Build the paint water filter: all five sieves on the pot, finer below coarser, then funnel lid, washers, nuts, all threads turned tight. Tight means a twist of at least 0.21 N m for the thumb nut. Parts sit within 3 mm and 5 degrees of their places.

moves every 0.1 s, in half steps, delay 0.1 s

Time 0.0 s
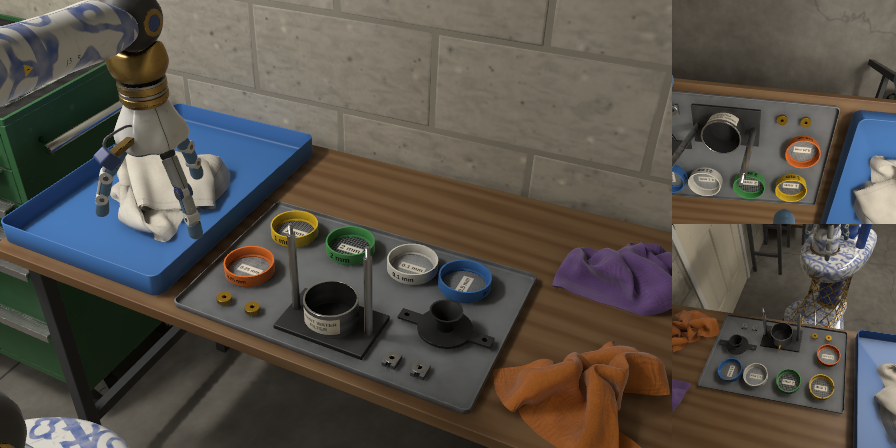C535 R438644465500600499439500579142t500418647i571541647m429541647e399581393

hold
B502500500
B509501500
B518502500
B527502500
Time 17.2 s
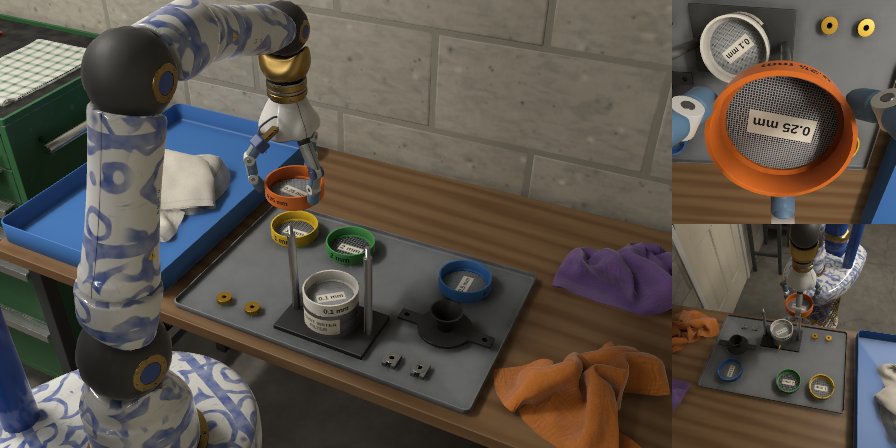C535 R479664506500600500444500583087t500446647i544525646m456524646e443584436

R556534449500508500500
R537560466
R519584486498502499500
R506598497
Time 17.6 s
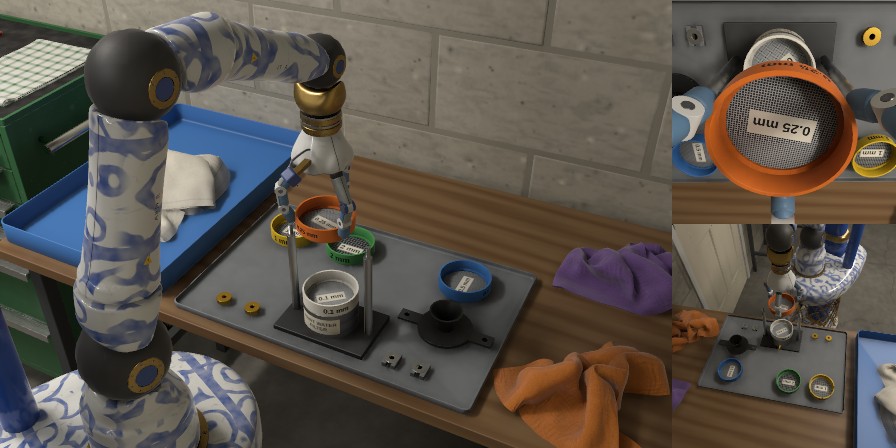C535 R490674496499600500448500585087t500446647i544525646m456524646e444583434

R502600501
R500590500
R500566500
R500544500
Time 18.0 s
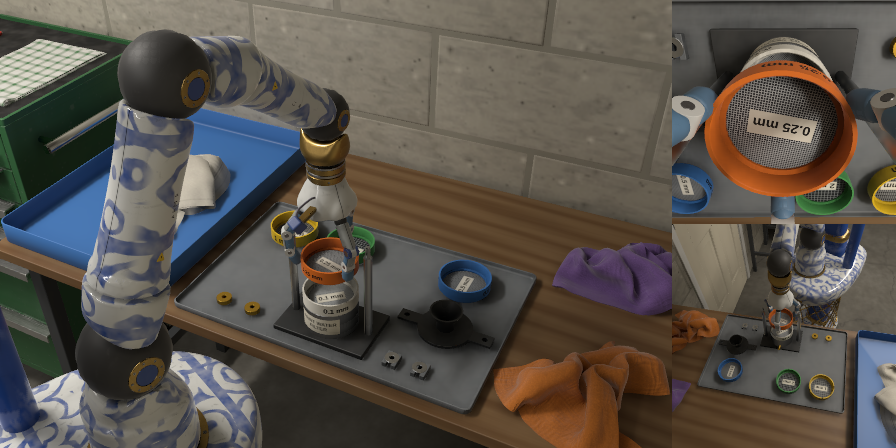C535 R490694496500600499448500585087t500446647i544525646m456524646e451586440

R500522500
hold
hold
hold
R497510501
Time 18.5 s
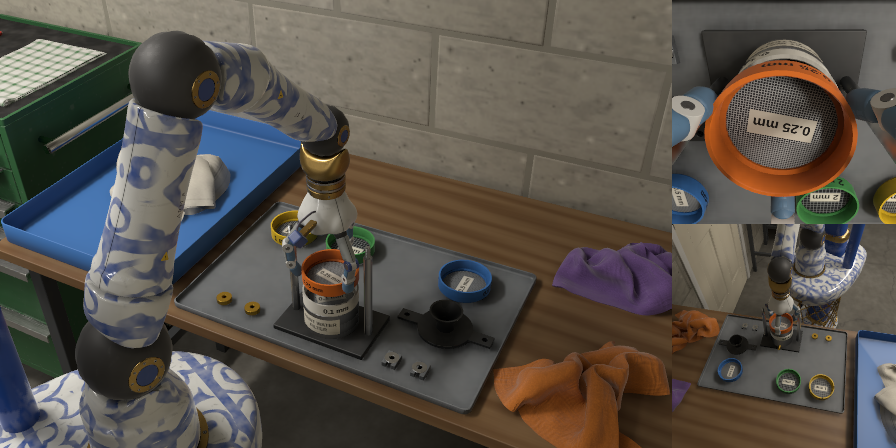C535 R490698496500600499448500585087t500446647i544525646m456524646e453587442

R496522503498500499500
R498524504
R499520502i484491498m517493498
R498514499
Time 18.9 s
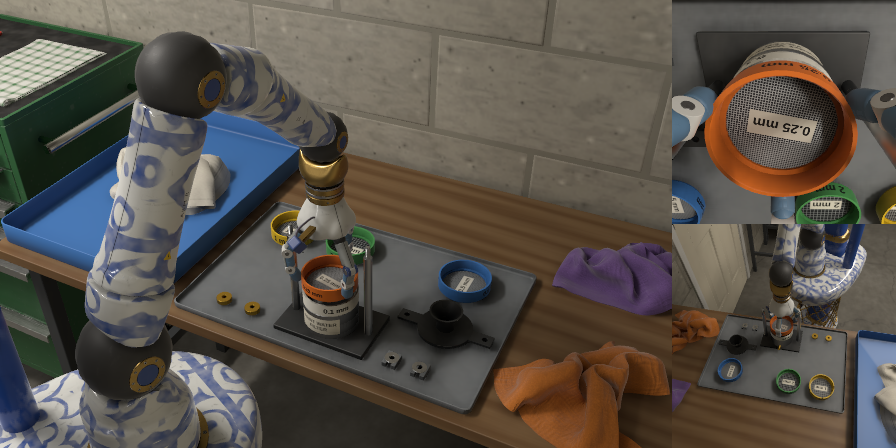C535 R489702497500600499448501585087t500446647i544525646m456524646e455588444

R500508500t500507500i487493499m513495499
Rt500502500i495498500m504498500
R500502500t500499500i500501500m499500500
Rt500499500i501501500m499500500
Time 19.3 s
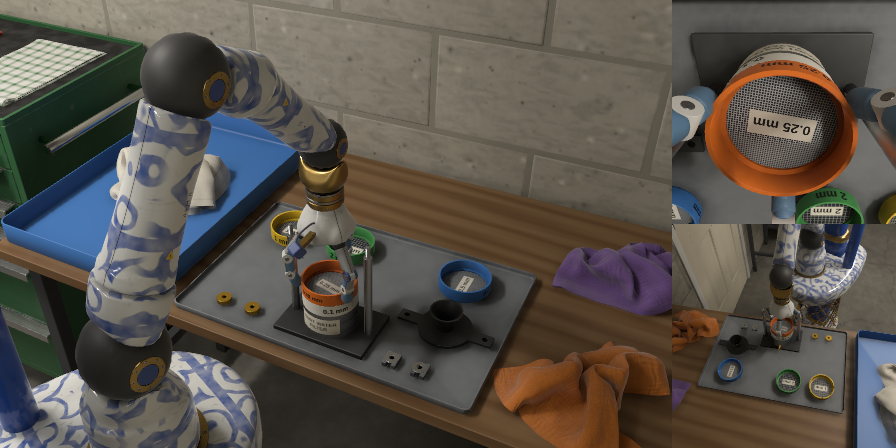C535 R489704497500600499448501585088t500445647i545525647m456525647e455589445

Rt500498500i501501500m498501500
Rt500498500i502501500m498501500
Rt500495500i506504500m494504500
Rt500493500i508505500m491506500
R500496500t500495500
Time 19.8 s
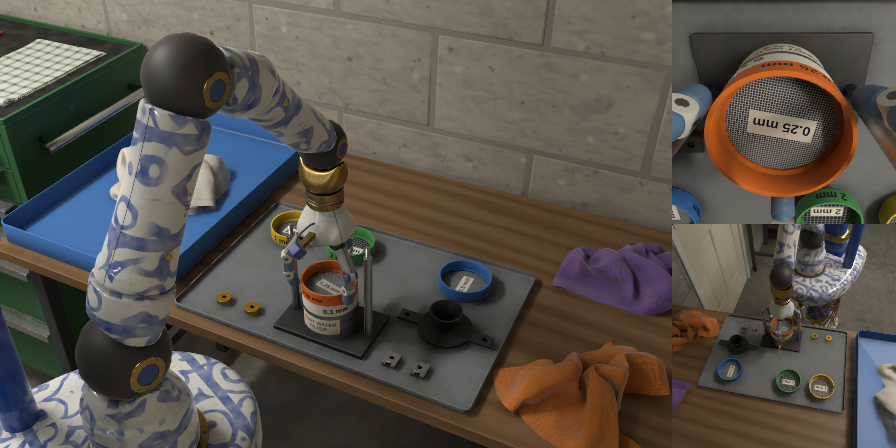C535 R489704497500600499448501585099t500440647i550528647m451527647e455589445

R500478500m496503500
R500456500
R500430500
R498408499
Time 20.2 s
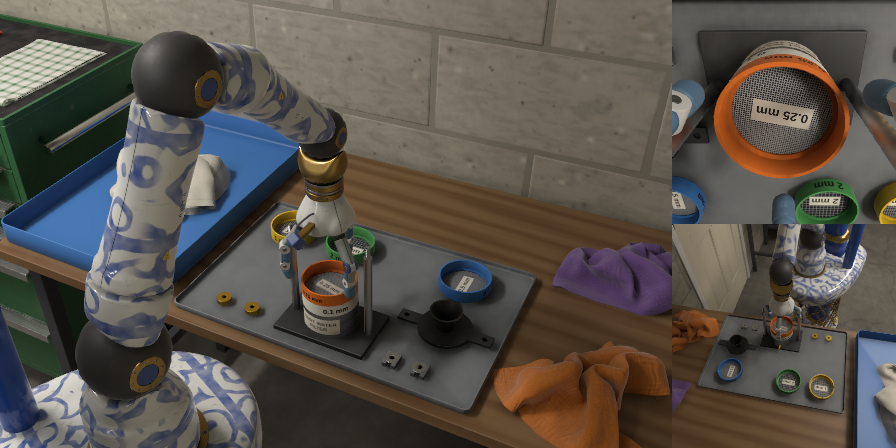C535 R489698497501600499448501585109t500437647i554531647m446531647e454588443

R498398499
R501398498
R508416502
R518438505499498502500
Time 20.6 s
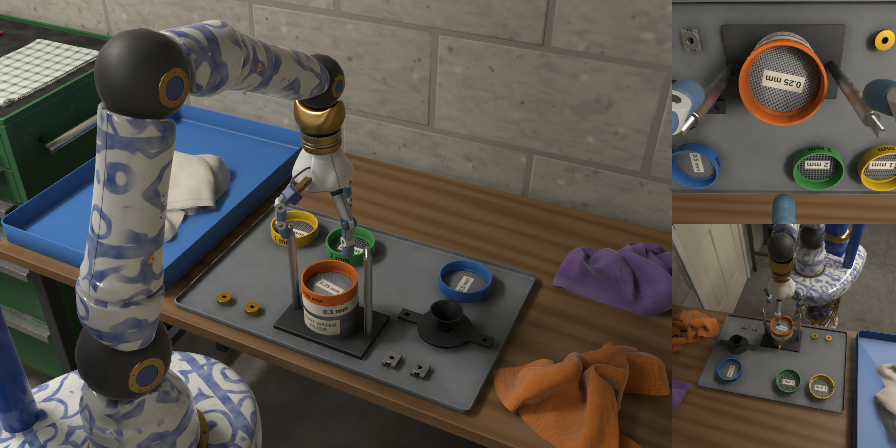C535 R490677497501600499448501585110t500437647i555531647m446531647e446584436

R536478513499494502500
R555512521500488500500
R572540526500482500500
R582554529502478501500
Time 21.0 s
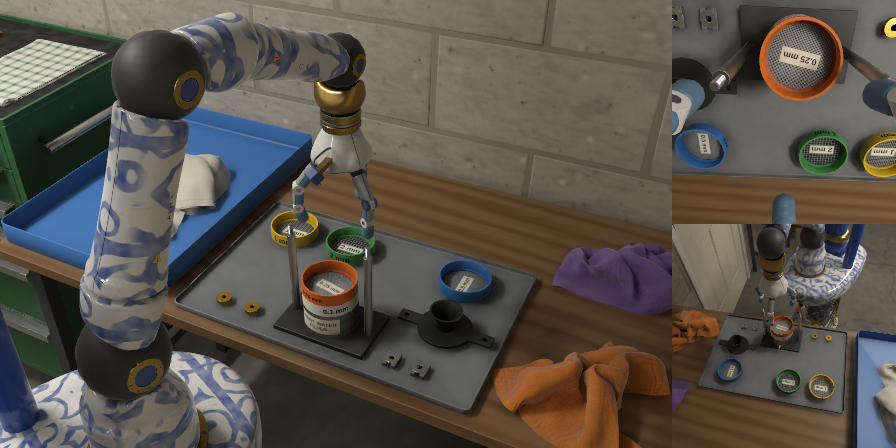C535 R498674500500600499443501582110t500437647i555531647m446531647e450585438

R586560531502476501500
R586560531501474498500
R586560531501474498500
R586560531501474498500
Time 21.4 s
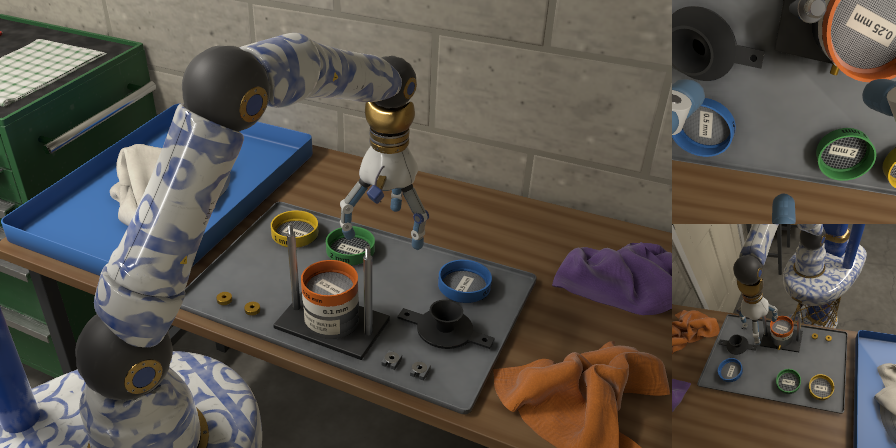C535 R516686506499600499429500570110t500437647i555531647m446531647e465594447

R587560529501474498500
R586560531501474498500
R584560530502474496500
R581560531504476497500
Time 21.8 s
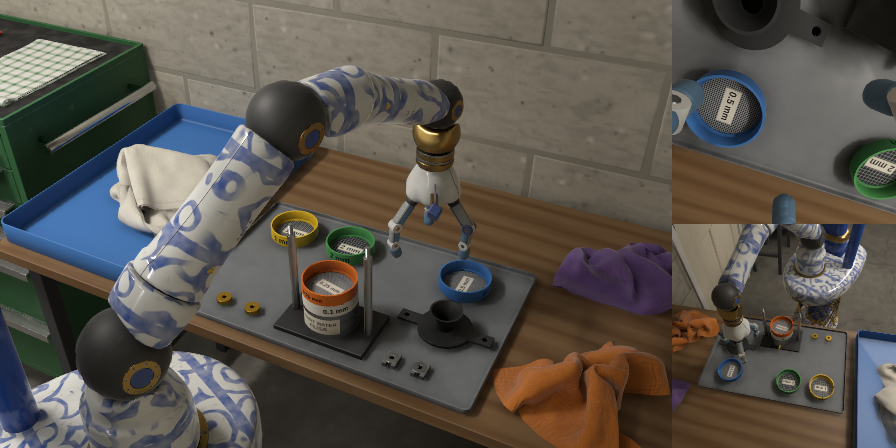C535 R534699513499600498417500555110t500437647i555531647m446531647e481609456

R574558527503482499500
R563558523501486498500
R540550515
R517538507501496498500
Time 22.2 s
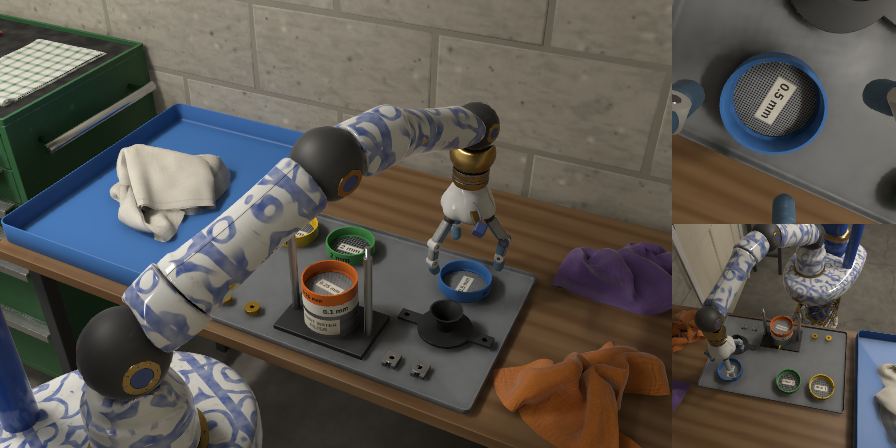C535 R549711518499600499410499544110t500437647i555531647m446531647e492628463

R505520503
R502508501501500498500
hold
hold
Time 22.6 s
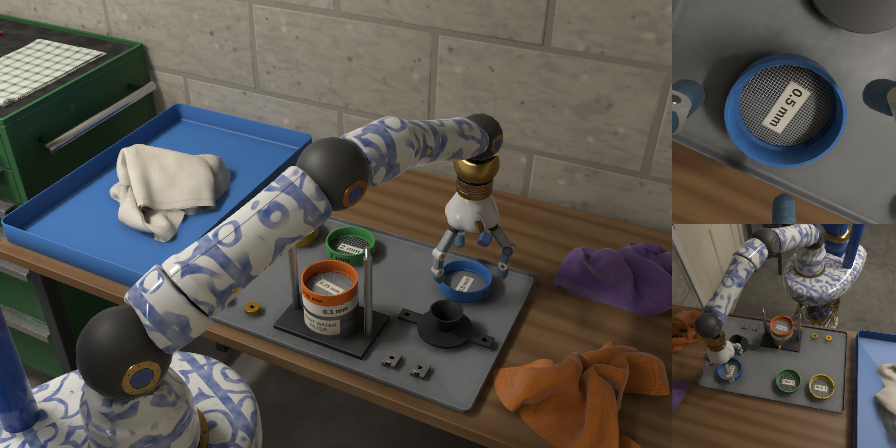C535 R550715518499600499410500543110t500437647i555531647m446531647e493633464

R499514502
R496530503
R496534503
R500526500t500506500i497499500m502499500
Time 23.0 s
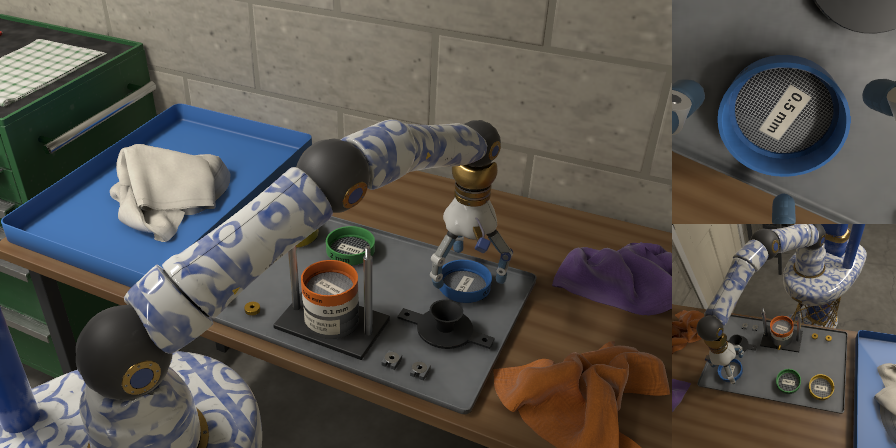C535 R550719519500600499410500543110t500437647i555531647m446531647e493634464

R500520500t500511500i492496500m507496500
R500514500t500512500i489494500m510494500
Rt500501500i499500500m501500500
Rt500499500i497498500m503499500
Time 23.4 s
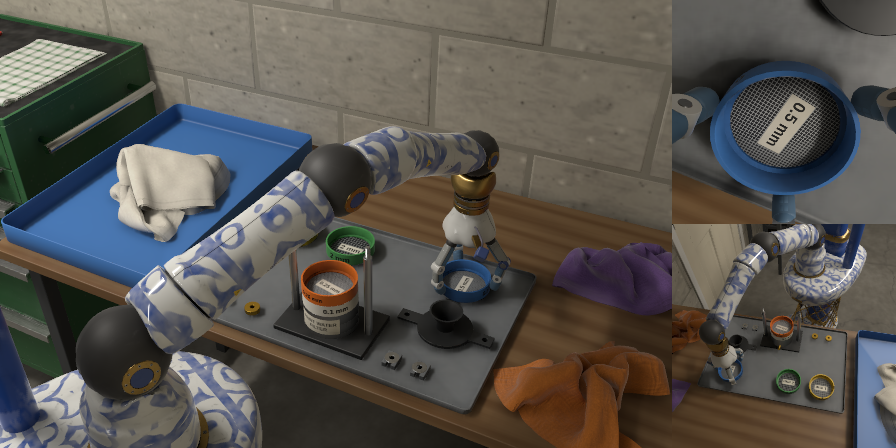C535 R550723519500600499410500543092t500447647i547527647m453527647e494636465

Rt500504500i491494500m509495500
Rt500513499i481489498m518489498
R501496498t500514499i483490498m517490498
R501480498t500516498i482490497m517491497
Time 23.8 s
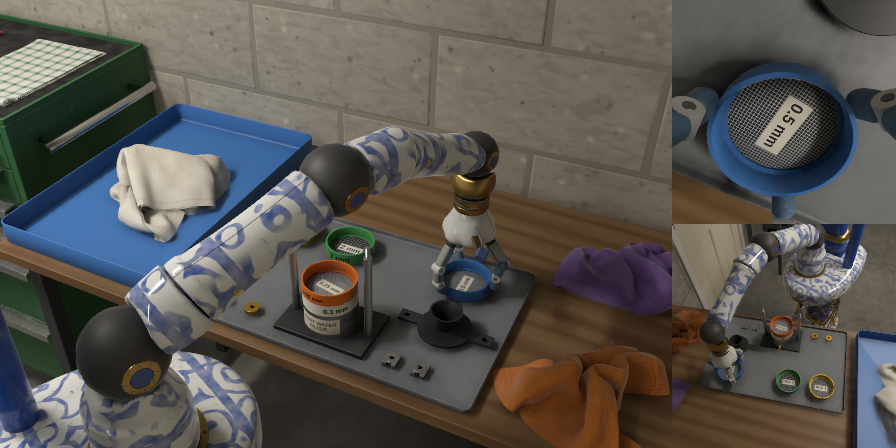C535 R549723519500600499410500543088t500447647i544525647m455525647e494636465

R498458499
R492430498500502500500
R485410494500504500500i482489497m517490497
R474398490500510500500
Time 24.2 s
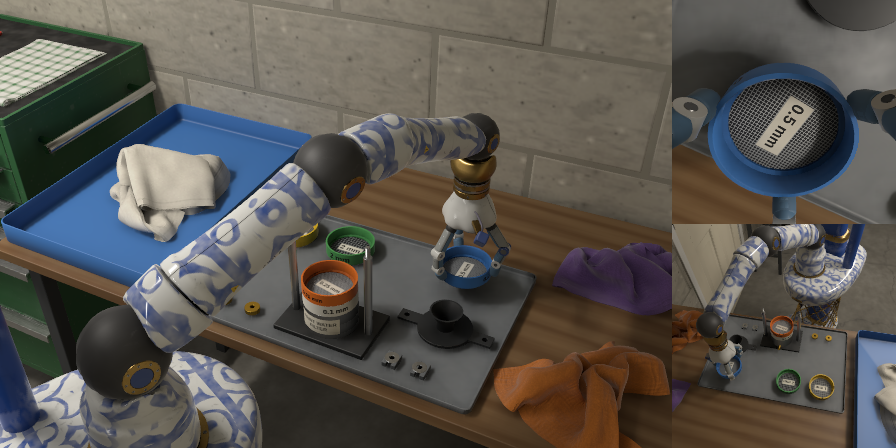C535 R549713518500600500410500544087t500448647i544526647m456526647e493631464

R462398486500516500500
R447406480499522502500t500513499i483489498
R435412473499524502500
R423422469499524502500
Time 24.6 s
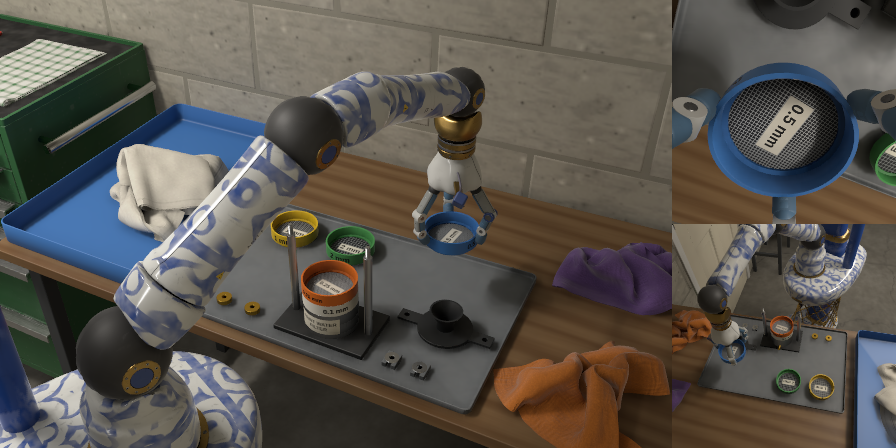C535 R540692515500600500417500555087t500448647i544526647m456526647e485616459

R415434467499524502500
R409444466499526502500
R404452463499526502500
R402456462499526502500
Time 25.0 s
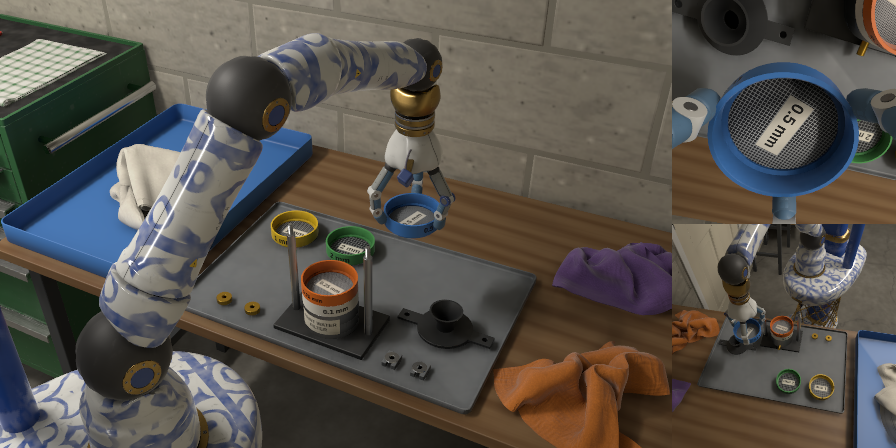C535 R522679508501600500428501570087t500448647i545526647m456526647e471598450

R402456462499524502500
R404456463499524502500
R407462465499522502500
R422482471499516502500
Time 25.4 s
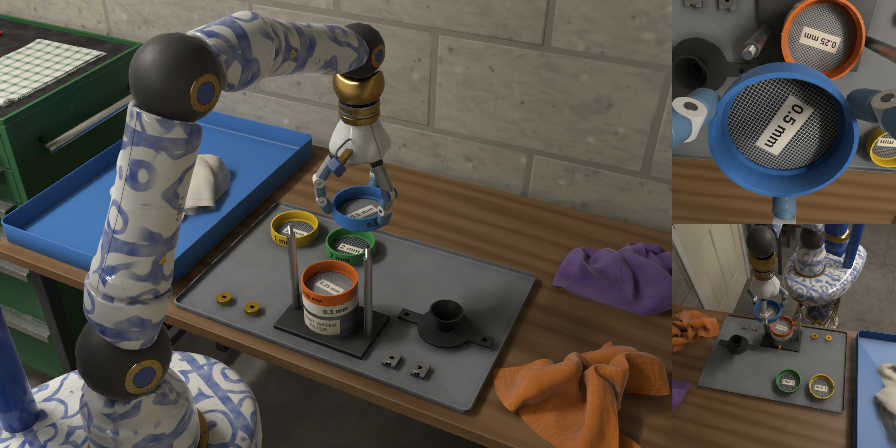C535 R501669500501600500442501582087t500448647i545526647m456526647e454587439

R439506478498510504500
R466544488498506504500
R486576497t500514499i482489497
R496592500
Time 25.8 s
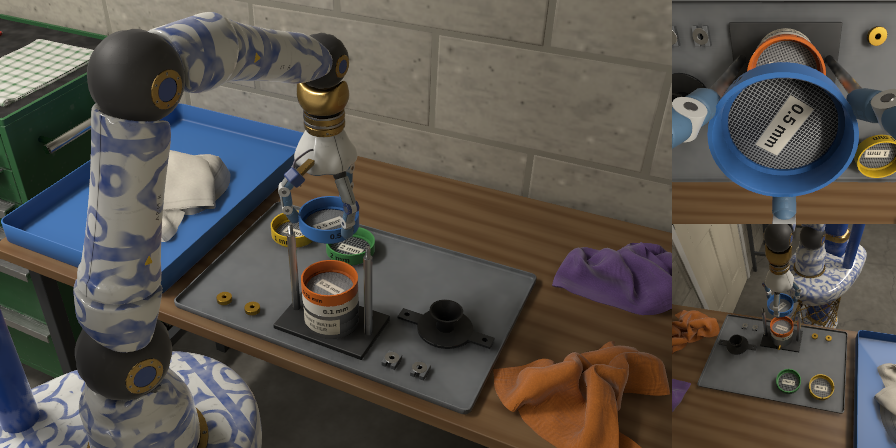C535 R490674496500600499448500585087t500448647i545526647m456526647e445584434

R500590500
R500568500
R500546500
R500522500
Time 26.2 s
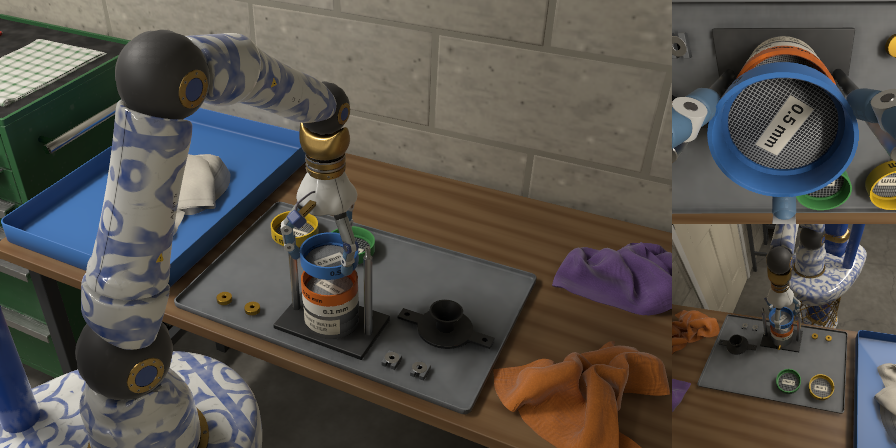C535 R490691496499600499448500585087t500448647i545526647m456526647e451586438

hold
R501500498
hold
hold
hold
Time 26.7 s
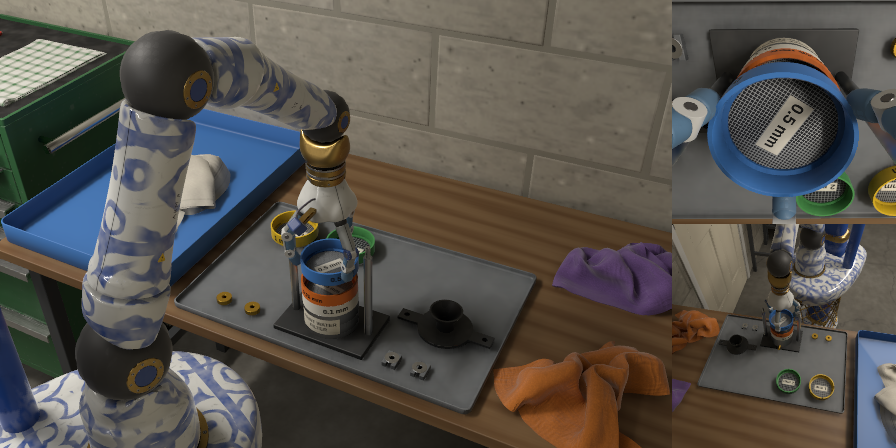C535 R490693496499600499448500585087t500448647i545526647m456526647e452586439

R499510502501500498500
R496522503
R497526501
R500520500
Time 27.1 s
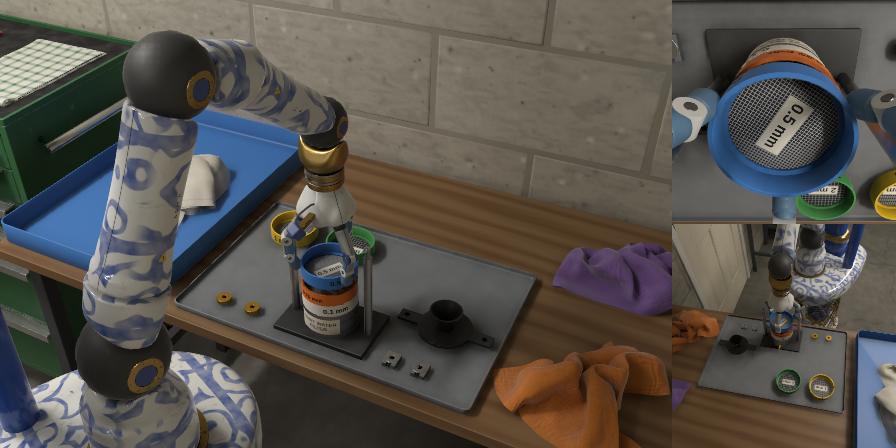C535 R490696496500600500448500585087t500448647i545526647m456526647e452587440

R500512500
R500506500t500511499i487491498m513493499
R500504500t500504500i495497500m504497500
R500504500t500499500i500501500m499500500
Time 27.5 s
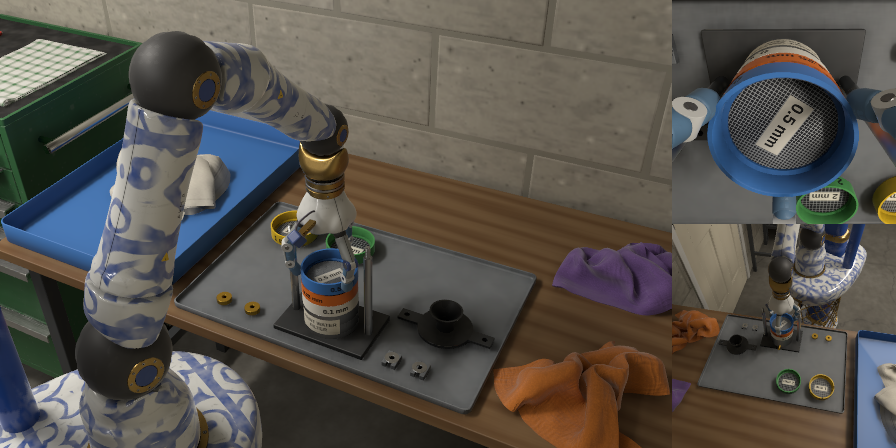C535 R490698496500600500448500585087t500447647i545526647m456526647e453587441

Rt500499500i501501500m499500500
Rt500498500i502501500m499501500
Rt500498500i502501500m498501500
Rt500495500i505503500m495503500
Rt500492500i508504500m492505500
R500496500
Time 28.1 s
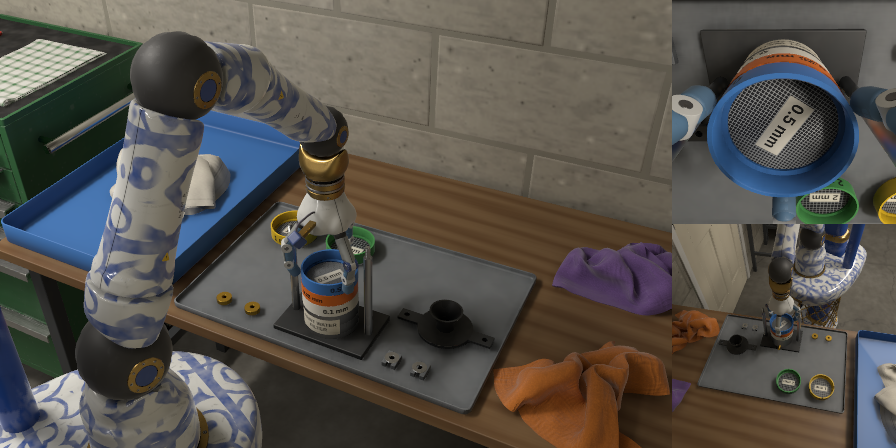C535 R490699496500600500448500585095t500443647i548528647m452528647e454588442

R498476499
R498450499t500499500
R498422499
R500402500
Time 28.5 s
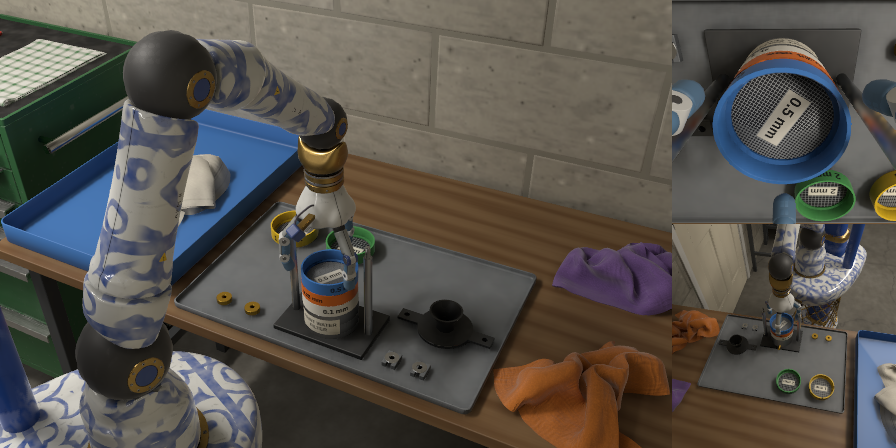C535 R489694496500600500448500585109t500437647i554531647m446531647e451586439

R499402502
R497416510499502502500
R492450527499504502500
R486488550500508500500
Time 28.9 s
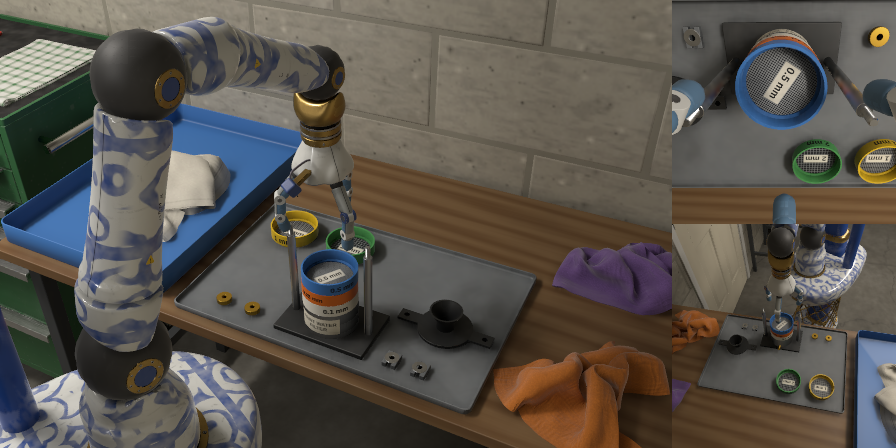C535 R489674497500600500448500586109t500437647i554531647m446532647e445584434

R481524572500514500500
R476548585500522500500
R475558591500526500500
R473562595500526500500
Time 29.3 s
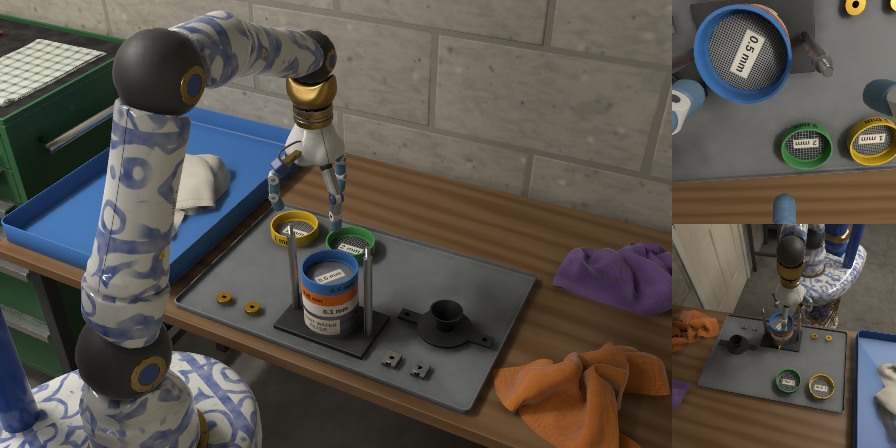C535 R485677511500600499457501590110t500437647i554531647m446532647e450587443

R473562595502526501500e516542582
R473562595503526499500
R473560595503526499500
R474560593503528499500
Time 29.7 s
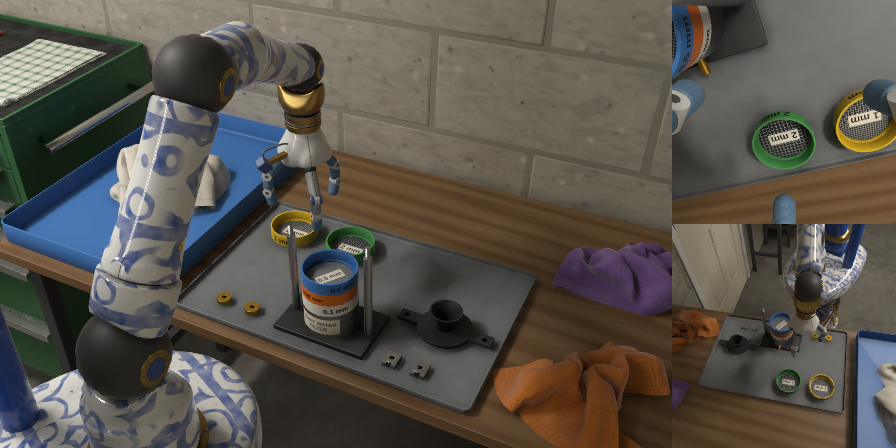C535 R480690531500600499476501597110t500437647i554531647m446532647e455596461

R474560593503528499500
R472560592503524499500
R476562585503520499500
R481560572503516499500
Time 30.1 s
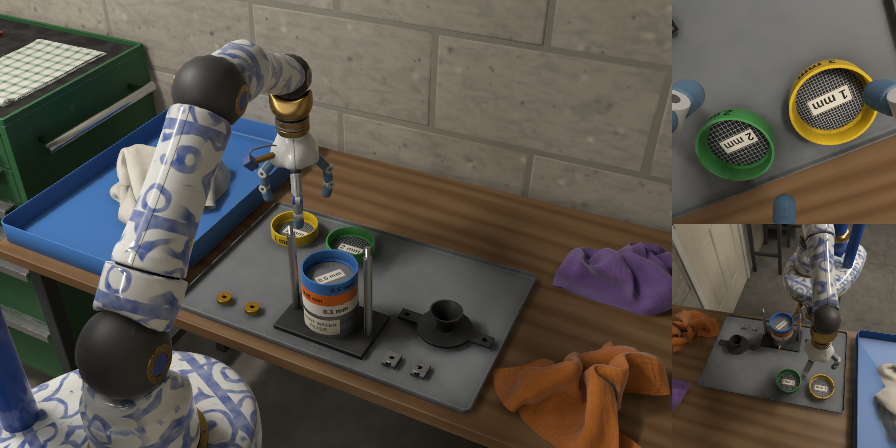C535 R474703551500600499495501600110t500437647i554531647m446532647e455611478

R488552546
R494542524503504499500
R499522506
hold
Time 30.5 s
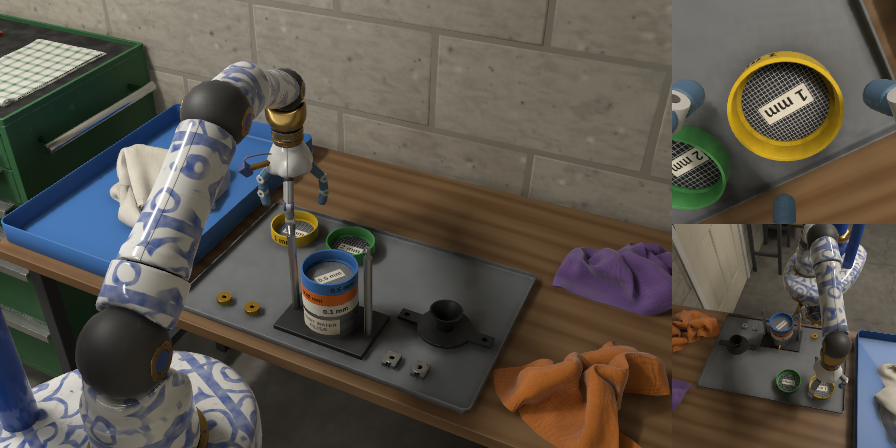C535 R471714561500600499503501600110t500437647i554531647m446532647e454623488

hold
hold
R502514501
R502530501
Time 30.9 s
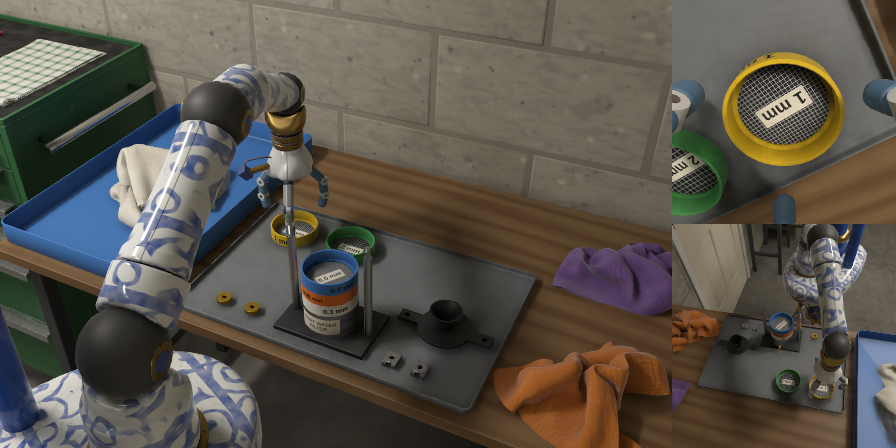C535 R471715561500600500503500600110t500437647i554531647m446532647e454623488

R503534499
R501528498t500504500i498499500m502499500
R500520500t500510500i493496500m507496500
R500514500t500512500i490494500m510494500
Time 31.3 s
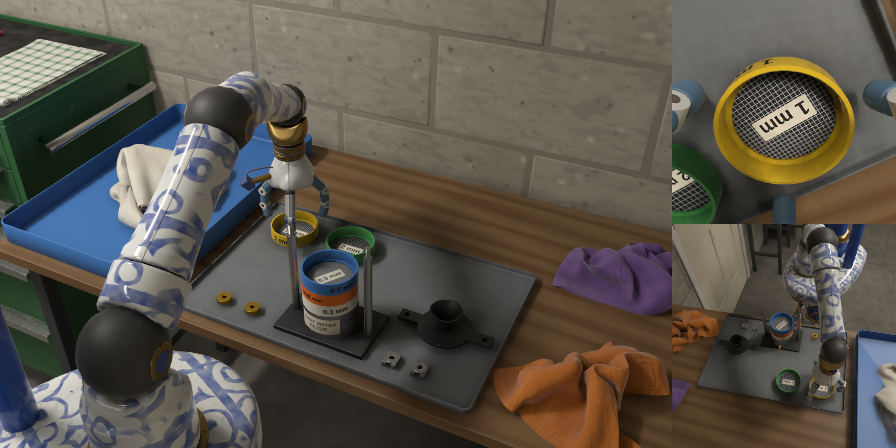C535 R472721562500600500503500600109t500438647i554531647m446531647e455626489

Ri491495500m509494500
R500502500t500501500i496498500m504497500
Rt500494500m502499500
Rt500501500i490494499m509495499
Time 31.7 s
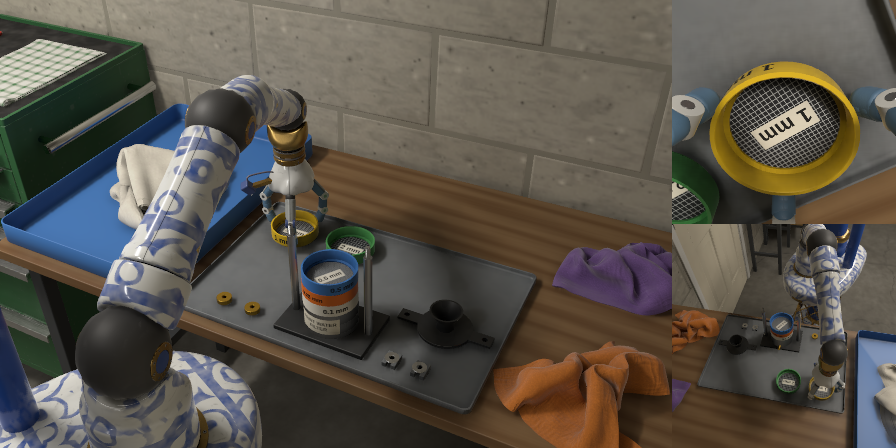C535 R472723562500600500503500600091t500446647i547527647m454526647e455627489

R500496500t500508500i483491498m516491498
R501480498t500511499i482490497m518490497
R501460498i483491498m517492498
R502434492500498500500
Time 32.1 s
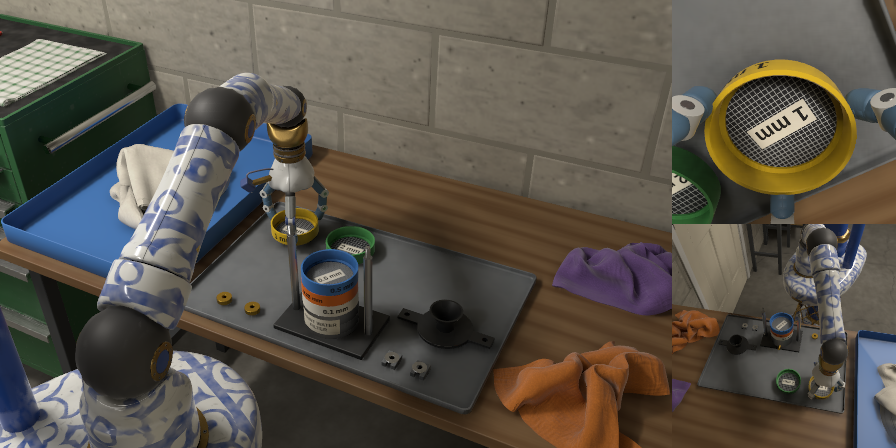C535 R472721562500600500503500600087t500445647i544525646m456524646e455626489

R503412486500496500500
R506400473499492502500
R511398460499486502500
R517404445498480499500
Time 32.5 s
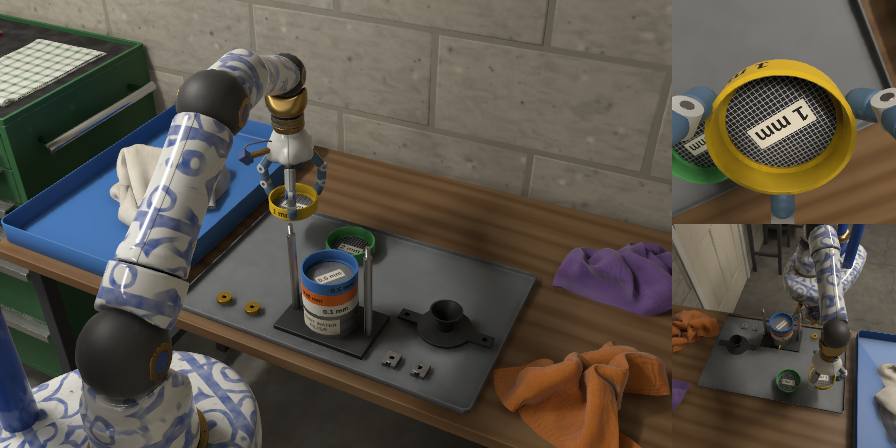C535 R473702558500600500498500600087t500445647i545525646m457524646e454617483

R520414435498478499500
R522426423497476501500
R526436412499476502500
R527446405499476502500
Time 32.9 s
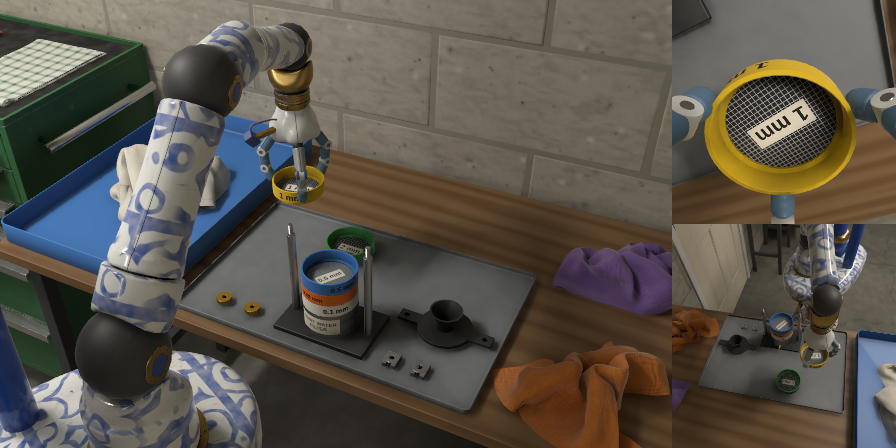C535 R477685543500600500482500598087t500445647i545525646m457524646e454603470

R528454404498476499500
R529458402498476499500
R528458399497476501500
R530460400497476501500
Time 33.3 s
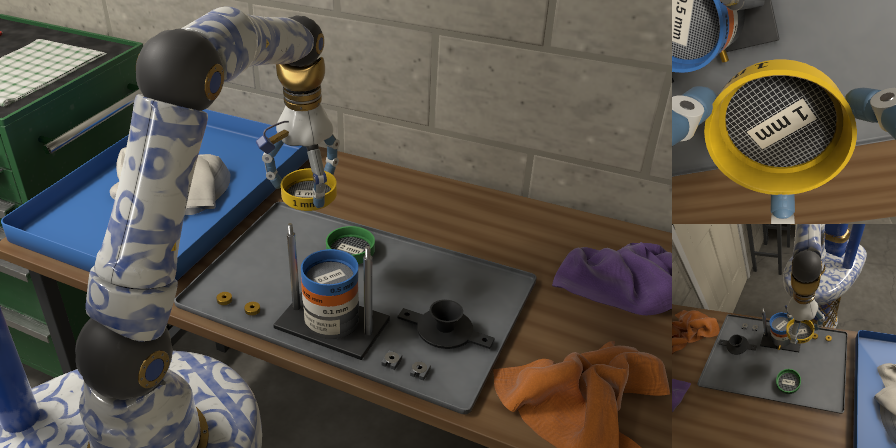C535 R482675522500600500465500594087t500445647i545525646m457524646e452591452

R529462402497476501500
R528468408497480501500
R524482420497486501500
R518516443498492499500
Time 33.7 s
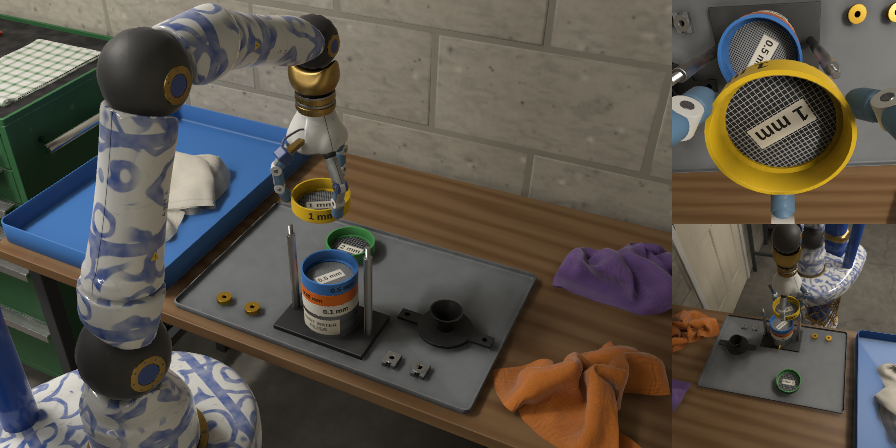C535 R488668503500600500451500587087t500445647i545525646m457524646e447585437

R511548467500496500500
R506572485
R502580496
R500566500498500499500
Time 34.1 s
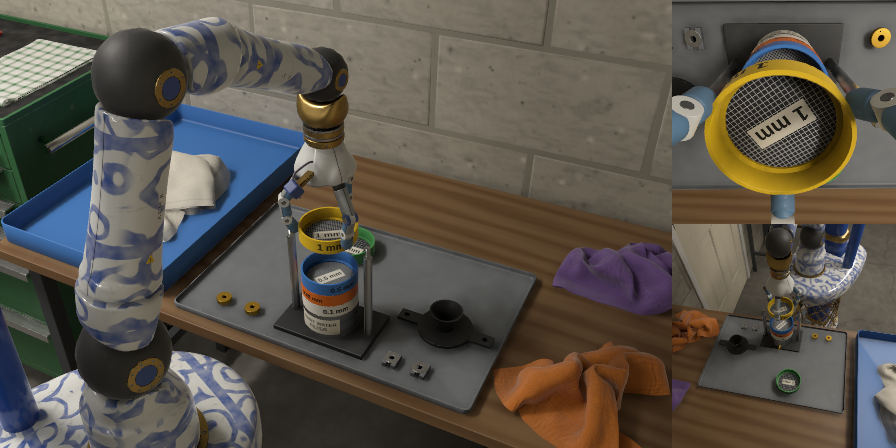C535 R490679496500600500448500585087t500445647i545525646m457524646e446584435

R500546500
R500522500
hold
hold
